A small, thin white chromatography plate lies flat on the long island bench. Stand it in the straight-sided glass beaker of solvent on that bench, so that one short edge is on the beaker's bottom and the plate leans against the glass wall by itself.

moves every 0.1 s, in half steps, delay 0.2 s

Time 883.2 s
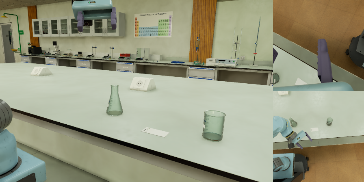C512 R466490381512565425401509492072e380456402

hold
R508506505503496502500
R523518517508490503500
R538532529511482505500
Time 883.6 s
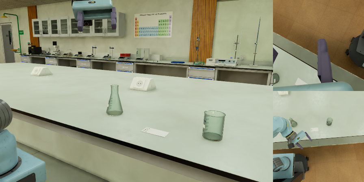C512 R466490381512565425401509492072e380456402

R550542537515476507500
R557550541516472508500
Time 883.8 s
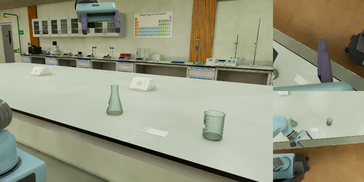C512 R470493383515568429401508487072e382456402

R561558541515470510500
R561562541512470510500
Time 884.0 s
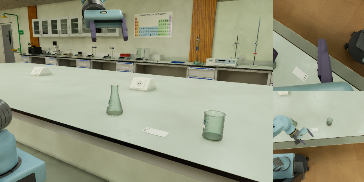C512 R476498387520573434403506478072e385456402

R566566542511468509500
R562570540506468509500
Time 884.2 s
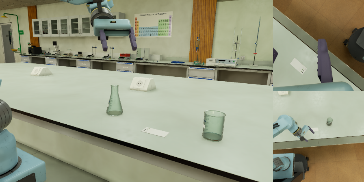C512 R482504392524577441406504467072e390456402

R561574539505466508500
R561578539506468506500
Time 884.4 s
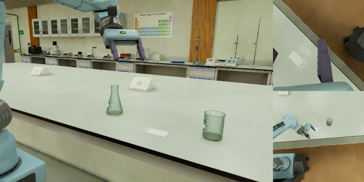C512 R489511397528580446410502456072e396457403

R558578535505470503500
R557580534503470502500
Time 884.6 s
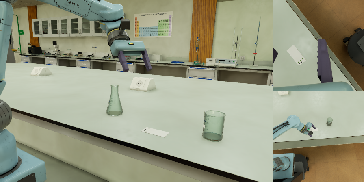C512 R496520401532581451416500445072e402458404

R555582533502470501500
R553584532502470501500
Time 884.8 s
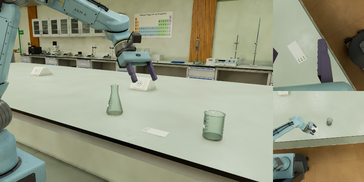C512 R502528405536582456423500437072e408459405

R550584529503470499500
R546582525503472499500
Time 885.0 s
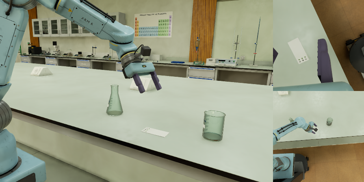C512 R508537408540583461430499428072e415461406

R541574521500476500500e555526499
R531560518500480500500
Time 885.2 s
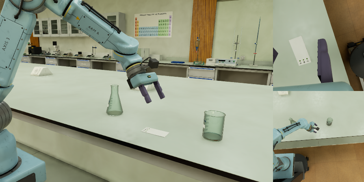C512 R512544411543583465437500423072e422464407

R523544512500486500500
R513524506501492498500
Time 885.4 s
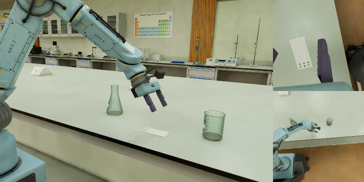C512 R518554414546583470445500416072e428467407

R505510503
hold
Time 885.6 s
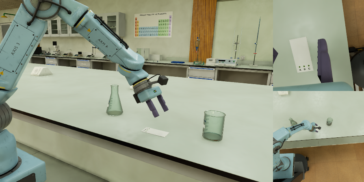C512 R519558415547583471448500414072e432469408

R500500500
hold
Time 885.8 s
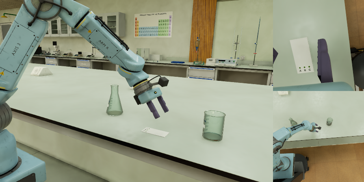C512 R520559415548583472450500414072e432469408

R503502502501500506500
R507506504507500512500
R510514506512500519500
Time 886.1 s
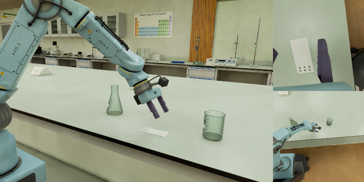C512 R520559415548583472450500414072e432469408

R513518509514500526500
R516522512517500530500
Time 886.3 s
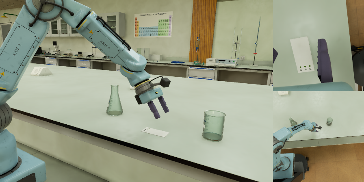C512 R521560415544586474450500414072e434470406

R514524511517500530500
R514530511518502531500
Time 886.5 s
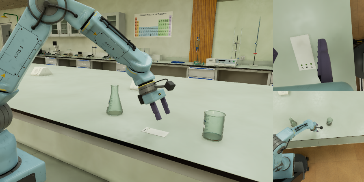C512 R522561417536591479450500414072e438473404

R516534512518502531500
R514542511518500528500
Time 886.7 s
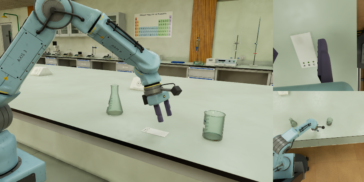C512 R523563418528595483450500414072e443476401

R512550510515500524500
R510548506510500518500
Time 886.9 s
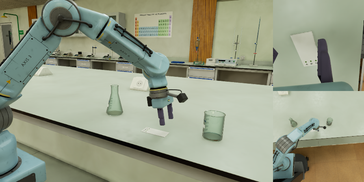C512 R525568419514599491449500414072e450482398

R505538503504500509500
R500526500
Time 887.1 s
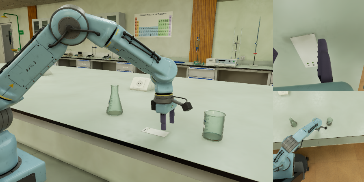C512 R527573420504600498449500414072e456487396

R498518499
R500514500
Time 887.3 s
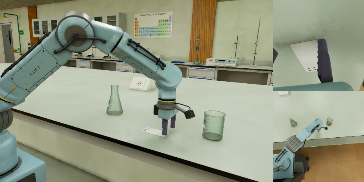C512 R527577421500600499450499414072e459491396

R500510500
hold
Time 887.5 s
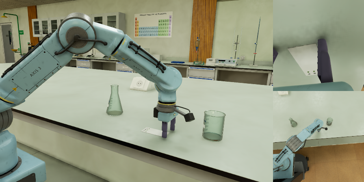C512 R527579421500600499449499414072e459491396

hold
R500504500499500502491
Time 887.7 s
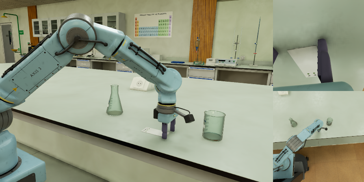C512 R527580421500600500450500414072e460492396

R502504504500500500500
R504504505500502500500
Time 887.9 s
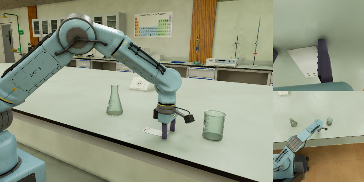C512 R527580421500600500449500414072e460492395

R504504505500502500492
hold
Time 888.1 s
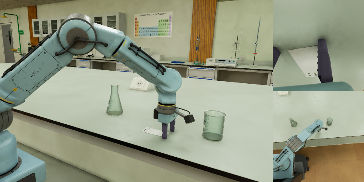C512 R528580421501600501449501414063e460492395

hold
hold
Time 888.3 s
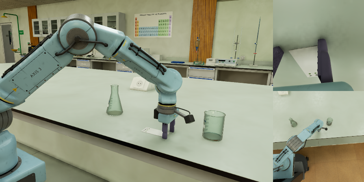C512 R528580422500600501449501414057e460492395

R502504501500500500490
R502504501500500500490
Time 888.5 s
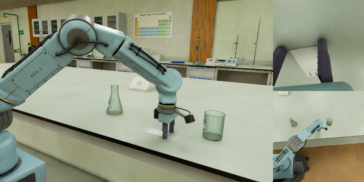C512 R528580422500600501449501414055e460492396

R500504500500500500497
R500504500500500500495
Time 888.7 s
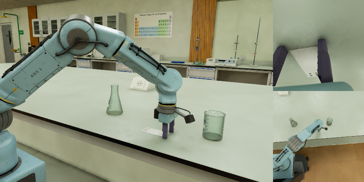C512 R528580422500600501449501414050e460492396

R503492499498500496500
R507468500495498492500
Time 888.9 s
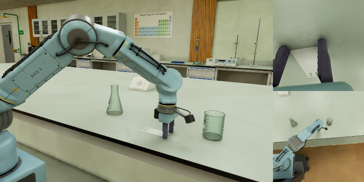C512 R528580422500600501449501414049e460492396

R517438499491496487500
R532416499487494480500
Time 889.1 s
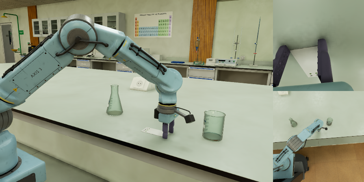C512 R528580422501600500449501414049e460492396

R543412499486492474500
R550412496483490470500
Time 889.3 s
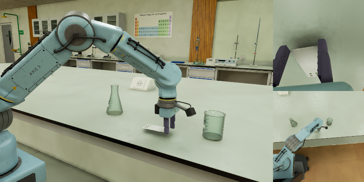C512 R529576422504600498450501414049e457489397

R553420496483488470500
R553426498484488469500
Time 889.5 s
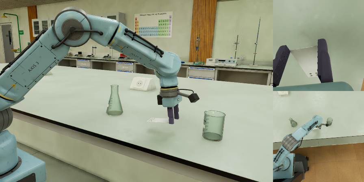C512 R535564422516598492453500412049e454486400

R553434498486488470500
R550440499486488470500
